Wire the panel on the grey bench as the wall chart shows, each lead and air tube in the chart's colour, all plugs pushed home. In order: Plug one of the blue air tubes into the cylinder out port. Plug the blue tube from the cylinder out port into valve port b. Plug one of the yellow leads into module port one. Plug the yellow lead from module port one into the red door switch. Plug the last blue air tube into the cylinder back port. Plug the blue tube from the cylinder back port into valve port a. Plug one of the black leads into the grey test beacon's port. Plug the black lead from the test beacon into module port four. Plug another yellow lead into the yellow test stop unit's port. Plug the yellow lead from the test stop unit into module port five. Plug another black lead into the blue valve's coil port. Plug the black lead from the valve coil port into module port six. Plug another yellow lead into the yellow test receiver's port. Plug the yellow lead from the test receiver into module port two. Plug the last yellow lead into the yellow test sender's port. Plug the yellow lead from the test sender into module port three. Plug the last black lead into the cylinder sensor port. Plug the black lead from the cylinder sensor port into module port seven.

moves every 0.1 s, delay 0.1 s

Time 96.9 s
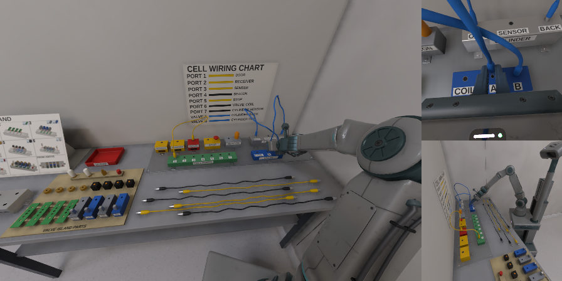C538 R583626405494566575600499509011e577535291 E514537

R500507500e518507498
R500508500e526510497
R500508500e534515495
R500506500e533515494
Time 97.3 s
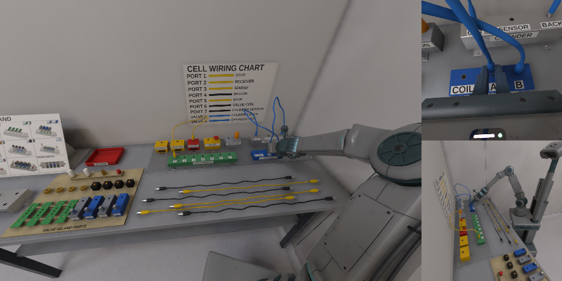C538 R582628405494566575600499509011e584538290 E514537

R501504500e520510497
R500506500e509506500
R500508500e508506502
R500509500e510508502
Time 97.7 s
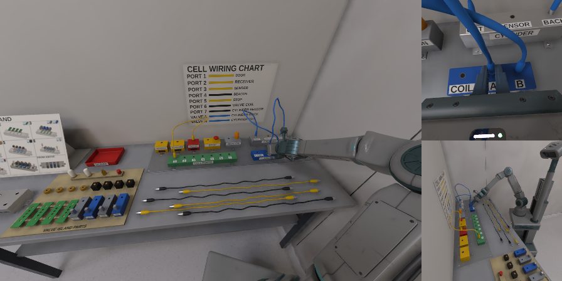C538 R583630405494565576600499509011e594542288 E514537

R500510500
R501512500
R501513500
R501515500
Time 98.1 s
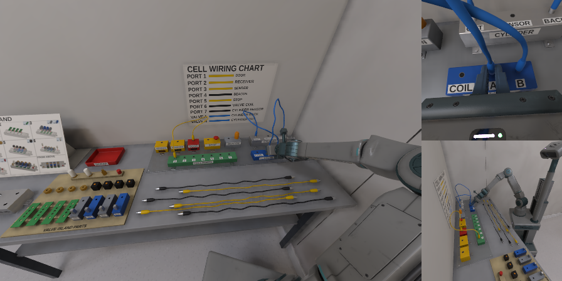C537 R583631406494564576600499509011e599545288 E514537

R500514500
R500516500
R500502501499500500500
hold
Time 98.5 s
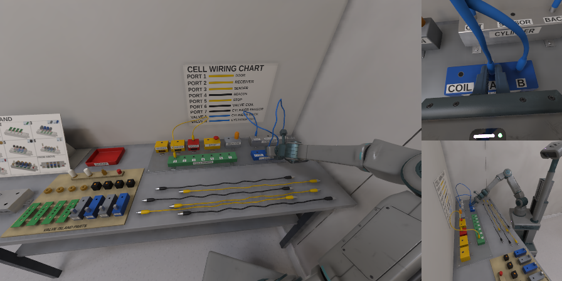C537 R582632406494563577600499509011e603548288 E514537

R500502500498500500500
hold
hold
hold
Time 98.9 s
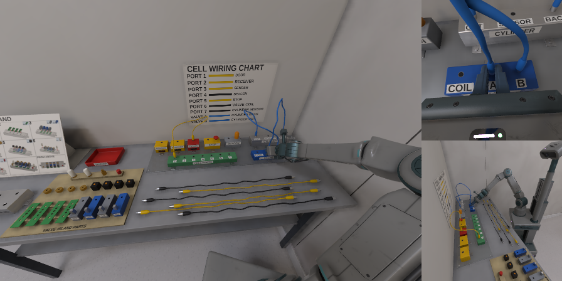C538 R582632405493564576600499509011e599546288 E514537

R500500500498500500500
R500499500
R500498499
hold
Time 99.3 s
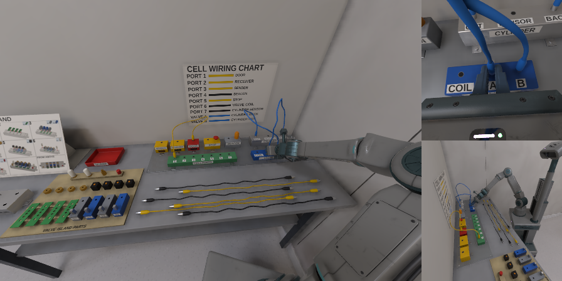C538 R583632405493566575600500509011e595543289 E514537

hold
R500499499
hold
hold
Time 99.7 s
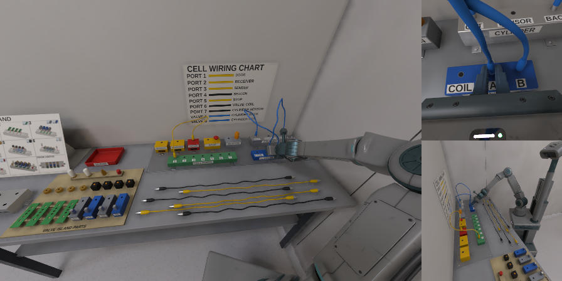C538 R582632405493566575600499509011e594543289 E514537

hold
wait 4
R500500500500500500511
hold
hold
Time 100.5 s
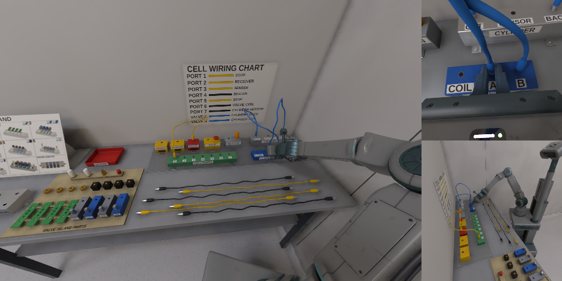C538 R582632405493566575600499509022e594543289 E514537

hold
R500500499
R500497497
R501493492
R501487485
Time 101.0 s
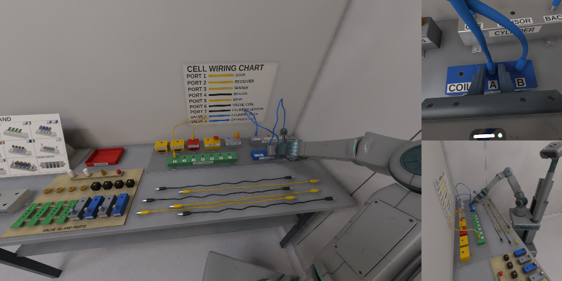C538 R582631404493566575600499509022e594543289 E514537

R502481478499499499500
R502476474498498497500
R501473473496496496500
R502477473493495494500
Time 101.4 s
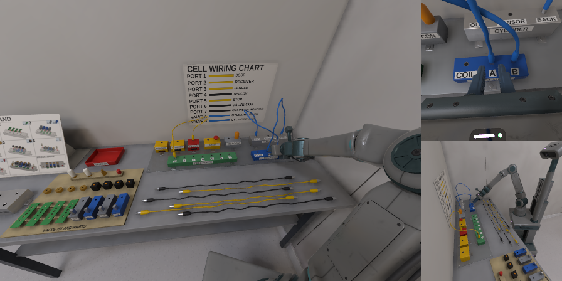C538 R583623395494567574599497511022e579533283 E514537

R502480476490493491500
R501482479489492488500
R503483480489491487500
R503484480490491487500
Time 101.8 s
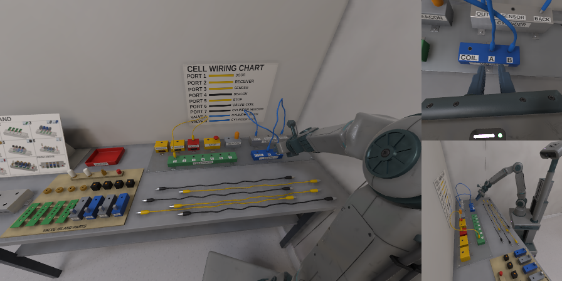C538 R584615386496577564596486522022e561526277 E514537

R502483480490490487500
R502482482489490487500
R502480484489491486500
R502479487489491487500
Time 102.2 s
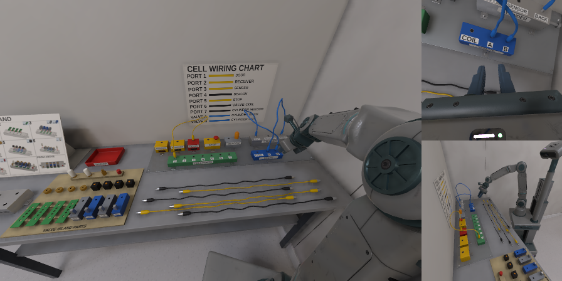C538 R585607378503585552588473538022e554524272 E514537

R501476489489490487500
R501475490489491487500
R501475490489491487500
R501475490489491487500
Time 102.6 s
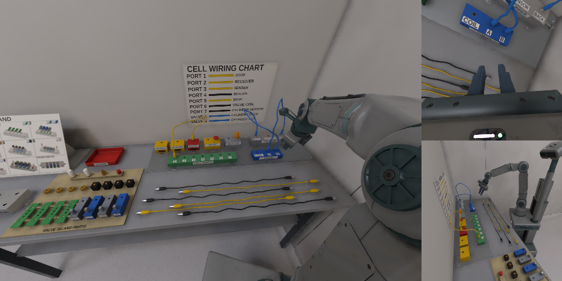C538 R585597373514591540576465554022e551523269 E514537

R501476491489490487500
R500480492489491487500
R500487493489491487500
R501498494489491488500
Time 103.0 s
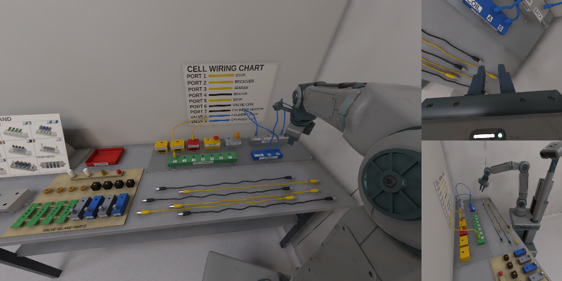C538 R586588370527592528561461569022e549523268 E514537

R501510495489490488500
R499519496489490487500
R499524497490491487500
R499526497490491487500
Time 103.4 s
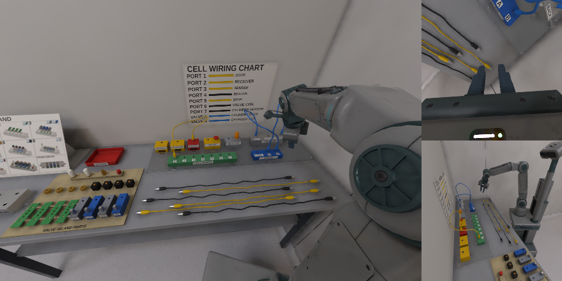C538 R586593367540590518543464583022e550524270 E514537

R500527496489490487500
R499527497489490487500
R499527497490491488500
R499526497490491488500
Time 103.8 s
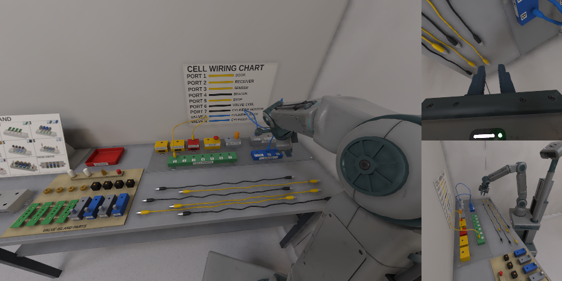C538 R586604366554584512525471592022e550525276 E514537

R500526496489491487500
R499526496489491487500
R499527496489491488500
R499526496490491488500
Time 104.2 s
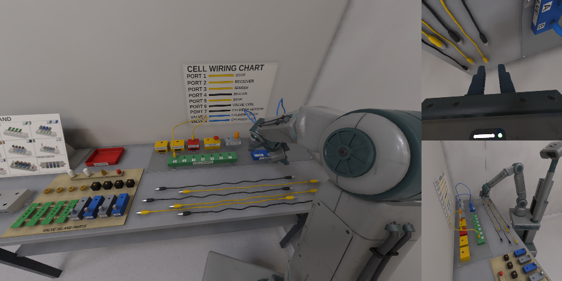C538 R585615365567574508509482598022e551527283 E514537

R500526496490491487500
R499525497491492488500
R500524498493493490500
R500519499496495493500
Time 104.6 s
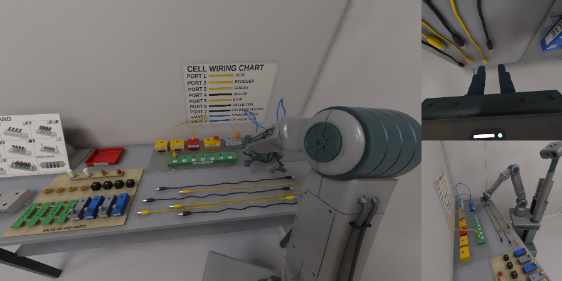C538 R585625363577563507495496600022e551530292 E514537

R500514499497497496500
R499508499
hold
hold
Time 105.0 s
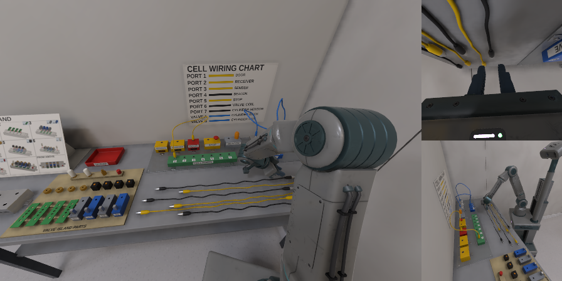C538 R585631363580559508491500600022e550533298 E514537

R502500501
R508503501
R515506501500500499500
R524510502
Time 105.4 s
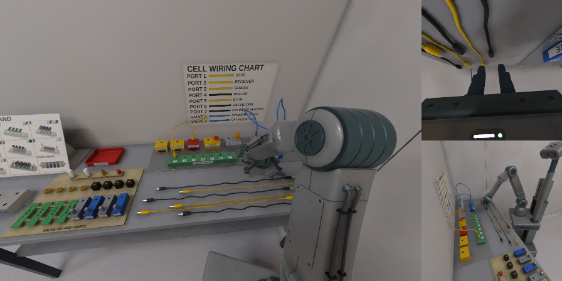C538 R587631363580559508491500600022e551533299 E514537

R530514503500499500500
R528516503
R521515502
R510514502
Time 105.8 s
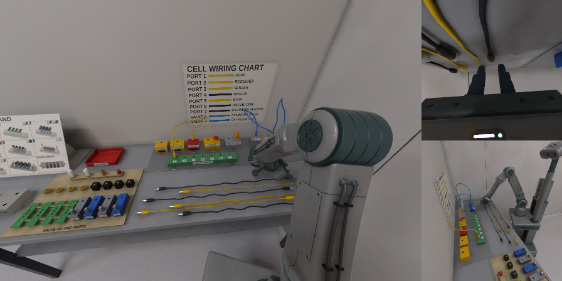C538 R598637364581559508490500599022e554535302 E514537

R504512500
R500509500e505505506
R500506500
hold
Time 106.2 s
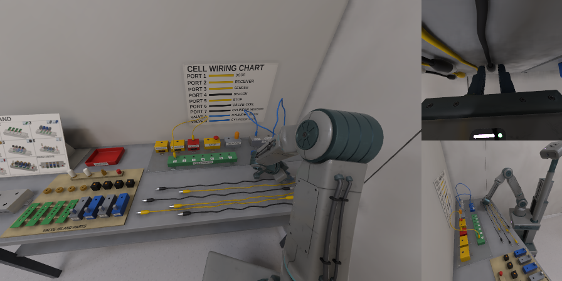C538 R599641365581559508490500599022e556537305 E514537

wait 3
R500501500
hold
hold
R500501500500500500478
hold
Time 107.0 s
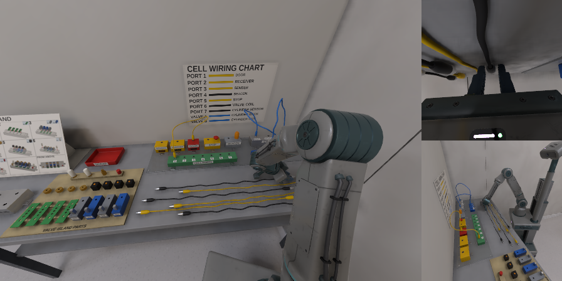C538 R599642365581559508490500599021e557538306 E514537

hold
hold
R500498500
R500493500500501501500
R498486501502502503500
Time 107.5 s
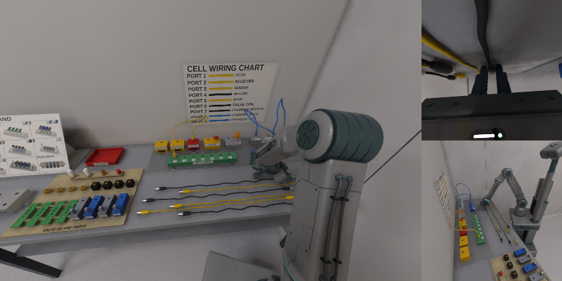C538 R599641364581559508490500599013e557538306 E514537

R495478502503504505500
R490474504505506507500
R485473507507509510500
R479474510509510511500
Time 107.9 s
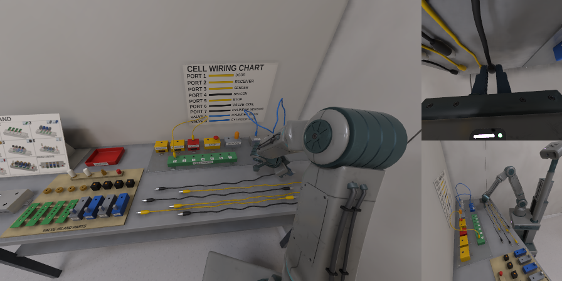C538 R596632366576564506497494600013e556534300 E514537

R476475511510511512500
R473476511510511512500
R473477512510511512500
R472478512510511512500
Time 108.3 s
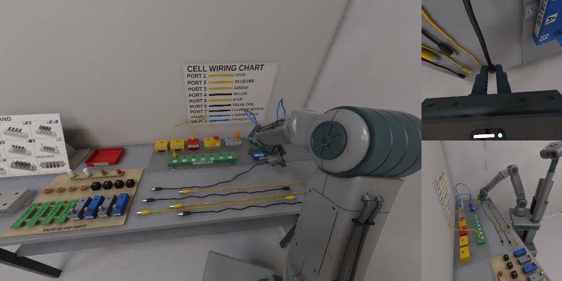C538 R586622370565576505515481597013e554531293 E514537

R472478512510512512500
R471478513510512513500
R471480513510511513500
R470480513510511513500
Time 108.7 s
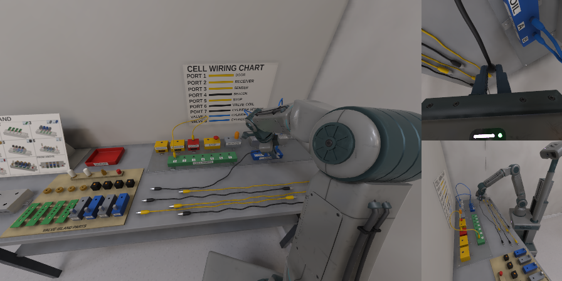C538 R575613375552585507535472589013e553529291 E514537

R470480513510511512500
R470480514510512512500
R470481513510512512500
R470481514510511513500
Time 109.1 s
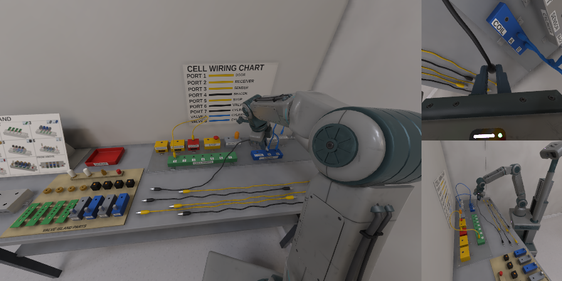C538 R562605381538592512554467578013e551529289 E514537

R470482514511511513500
R472485517511511512500
R473489520510511512500
R475494525510511513500
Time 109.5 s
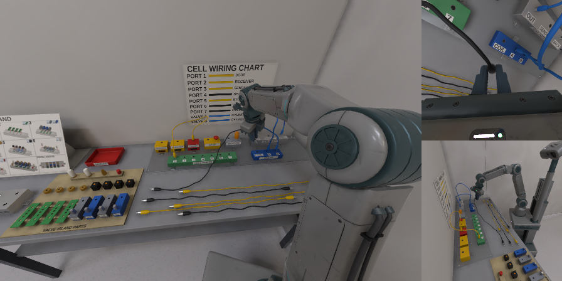C538 R550598387525595521571467562013e550528289 E514537

R477499529510512513500
R479501530510512513500
R479503531510511512500
R479503531510511512500
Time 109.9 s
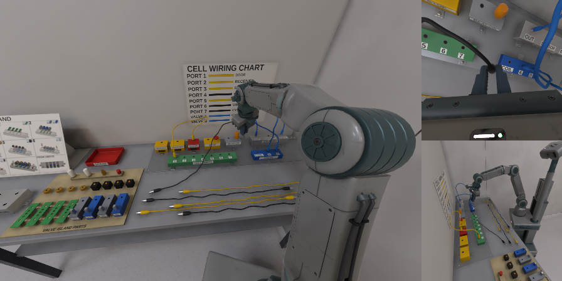C538 R541598399512594531586474545013e550531294 E514537

R479503531511511512500
R482506531511511512500
R484509530511511512500
R488515529510511512500
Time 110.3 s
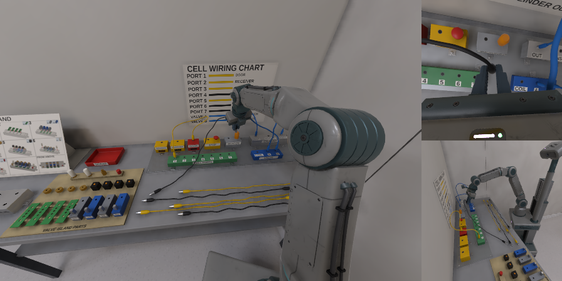C538 R533600412503590543595484527013e550534300 E514537

R492521527510510512500
R496526526509509510500
R498531525507507508500
R498532523505505505500
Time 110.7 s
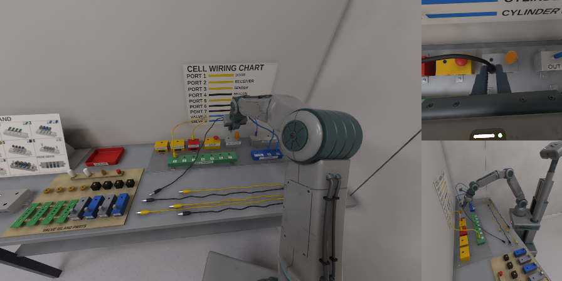C538 R529609423496584555599497512013e549537306 E514537

R498529519
R499522513502501501500
R500515507
R500508502
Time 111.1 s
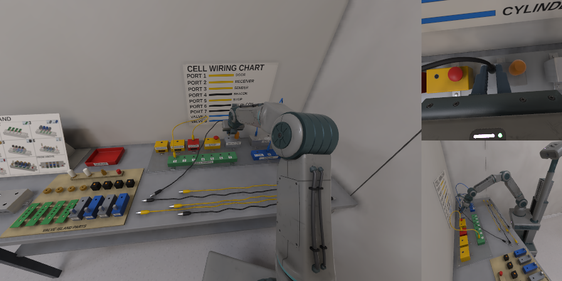C538 R529620430495581558600500509013e549543314 E514537

hold
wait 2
R500500500
R500502500
R500505499
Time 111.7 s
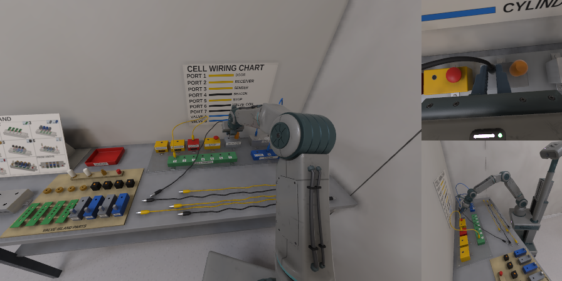C538 R529621431495581558600500509013e548543315 E514537

R501506499
R501506499
R501506500
R500506500
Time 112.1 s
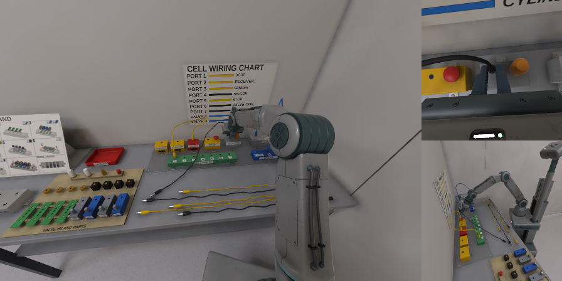C538 R529623430495581558600500509013e548544316 E514537

R500506500
R500507500
R500508500
R500509500
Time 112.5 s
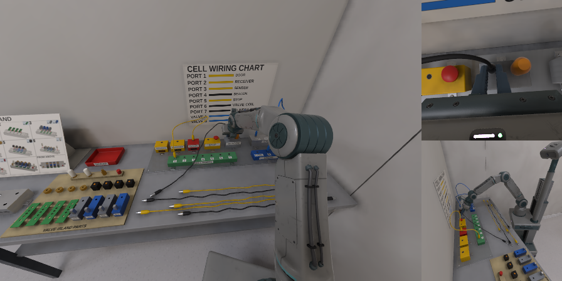C538 R529625431495581559600500509013e548544316 E514537

R500510500
R500512500
R500513500
R500515500
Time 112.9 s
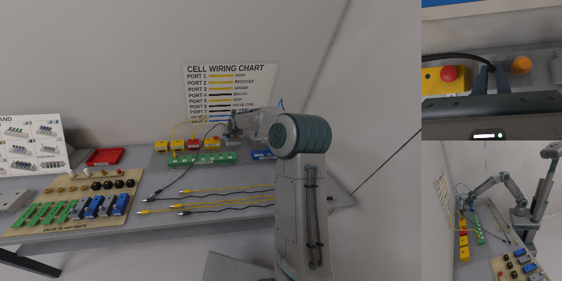C537 R529627431495580560600500509013e548544317 E514537

R501514500
R501516500
R501519500
R500502501499500500500
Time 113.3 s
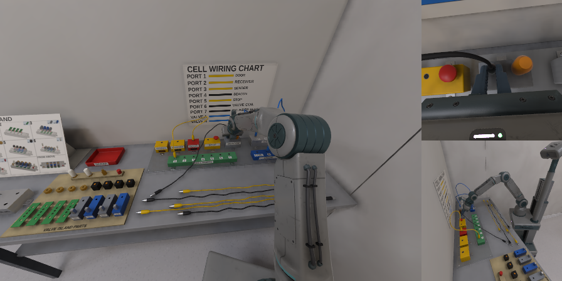C537 R529627431495580560600500509013e548545317 E514537

R500502501498500500500
hold
hold
hold
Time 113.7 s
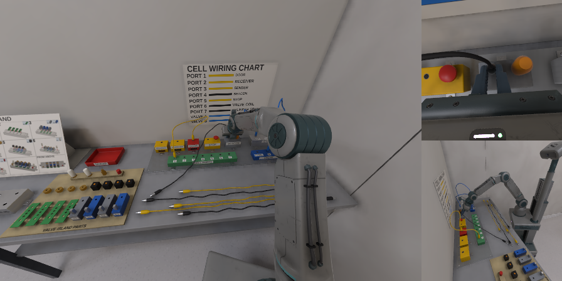C538 R529627431495580559600500509013e548544317 E514537

hold
R500500500498500500500
R500499500
hold
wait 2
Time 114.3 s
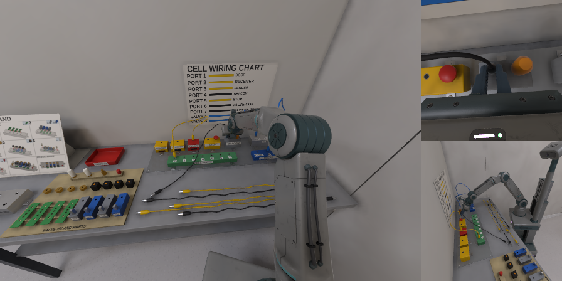C538 R529627430495581558600500509013e548545317 E514537

R500499499500500500510
R500499499500500500509
hold
hold
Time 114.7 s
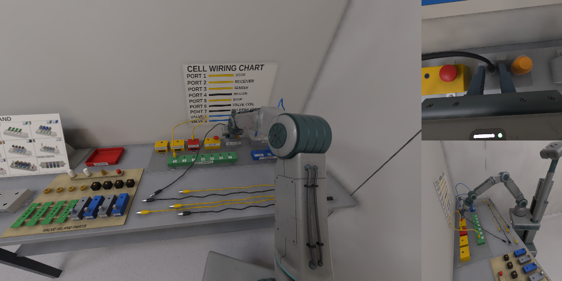C538 R529627430495581558600500509022e548545317 E514537

R501497498
R501493495
R501484489
R501475482499500500500
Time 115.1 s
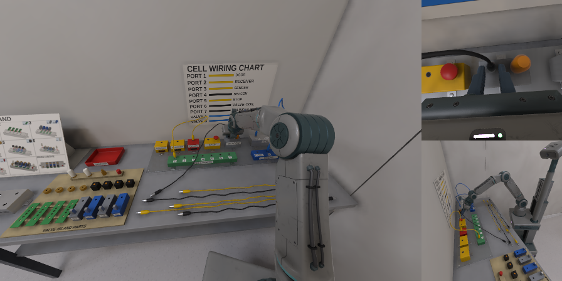C538 R529625429495581558600500509022e548544315 E514537

R502466475496502501500
R503459470494503502500
R503455468491505504500
R503453468488506505500
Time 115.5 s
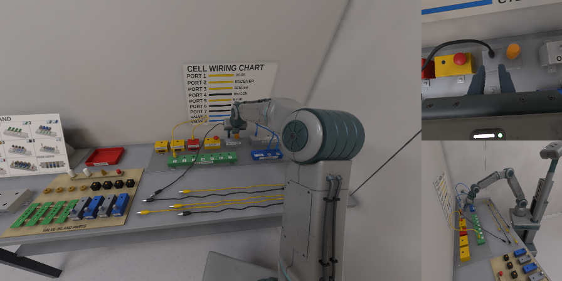C538 R530610418495584554600502506022e549537306 E514537

R502453471486507506500
R502452473485508507500
R502450476485508507500
R501448478485508507500
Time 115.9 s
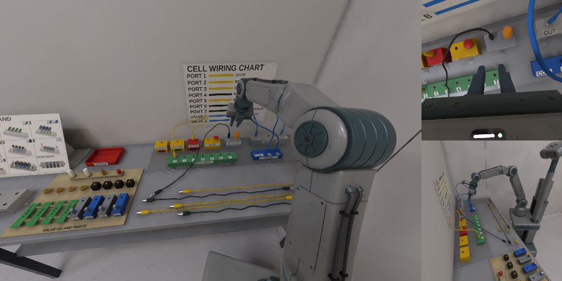C538 R531590407492592538599511494022e550532298 E514537

R498452478485508507500
R493460476485508507500
R484472472485508507500
R475485467485508506500
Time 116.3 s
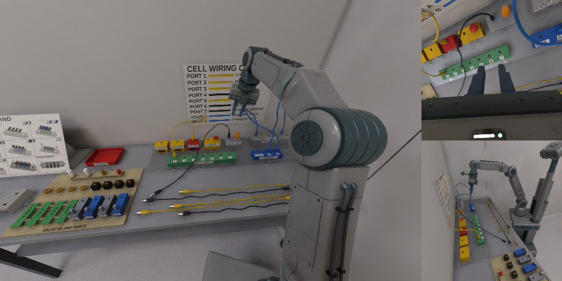C538 R529572397486597520596518480022e549533300 E514537

R467497465485508506500
R463508466485508507500
R462518470485508507500
R462526474485508507500
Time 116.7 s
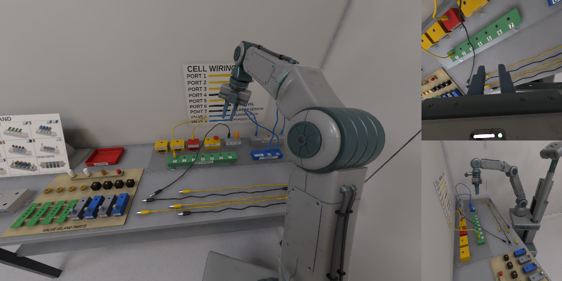C538 R516572383478598502591521465022e547532298 E514537

R461532477485508507500
R461535480485508507500
R461536482485508507500
R461536482486508507500
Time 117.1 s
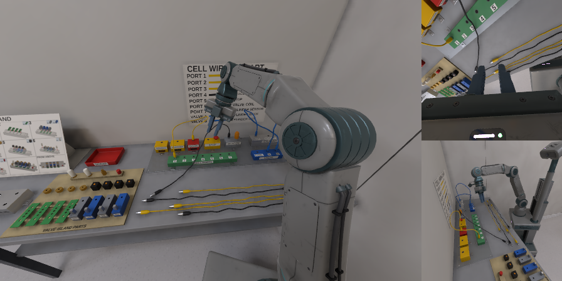C538 R500585374468594485584520450022e545533299 E514537

R462537482486508506500
R462536481486508507500
R461535481486508507500
R461535481486508507500
